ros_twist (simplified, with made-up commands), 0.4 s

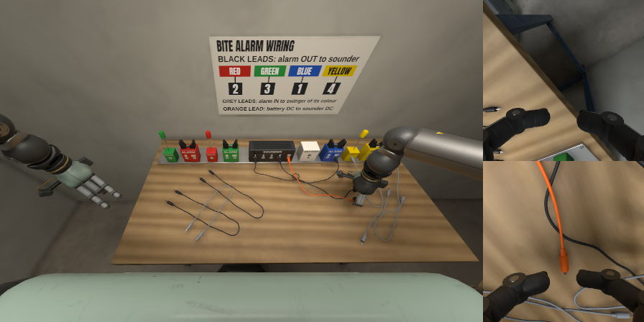R 429 -469 50, -1 -17 -99, 92 -38 5, 24, tips 0 -22 129, 23 103 129, 0 20 131, -23 102 129. L 428 519 128, 8 -13 -99, 64 77 -5, 24, tips 0 22 129, 23 -101 131, 0 -20 131, -23 -102 130. Base. Head 0 52. Camera 129 0 664, 62 0 -79, 0 -100 0

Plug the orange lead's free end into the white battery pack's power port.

right_twist: {linear: {x: -0.001, y: -0.008, z: -0.036}, angular: {x: -0.01, y: 0.01, z: -0.04}}
right_gripper: {position: 0.024}
right_thumb: {thumb_x: 0.000, thumb_y: 0.000, thumb_z: 0.000}
right_index: {index_x: 0.000, index_y: 0.000, index_z: 0.000}
right_middle: {middle_x: 0.000, middle_y: 0.000, middle_z: 0.000}
right_ring: {ring_x: 0.000, ring_y: 0.000, ring_z: 0.000}
left_twist: {linear: {x: 0.001, y: 0.000, z: -0.001}, angular: {x: 0.00, y: 0.00, z: 0.00}}
left_gripper: {position: 0.024}
left_thumb: {thumb_x: 0.000, thumb_y: 0.000, thumb_z: 0.000}
left_index: {index_x: 0.000, index_y: 0.000, index_z: 0.000}
left_middle: {middle_x: 0.000, middle_y: 0.000, middle_z: 0.000}
left_ring: {ring_x: 0.000, ring_y: 0.000, ring_z: 0.000}
cmd_vel: {linear: {x: 0.000, y: 0.000}, angular: {z: 0.000}}
head: {pan: 0.00, tilt: 0.00}
